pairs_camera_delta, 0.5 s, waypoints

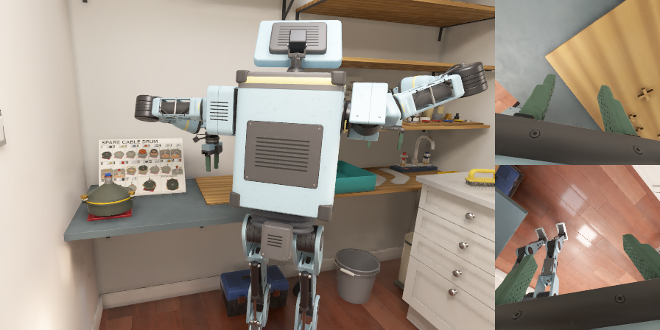R 591 -82 1336, -3 97 25, 95 10 -30, 110. L -170 13 1489, -2 97 25, 48 -20 85, 55. Base. Camera 1359, 3 -97 -25

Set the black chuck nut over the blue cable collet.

R: position x=+0 y=+0 z=+0 rotation rx=+0.1 ry=+0.0 rz=+0.0 | L: position x=+181 y=+23 z=+61 rotation rx=+0.2 ry=+1.0 rz=+0.6 | base forward=+0 left=+0 turn_left=+0.0
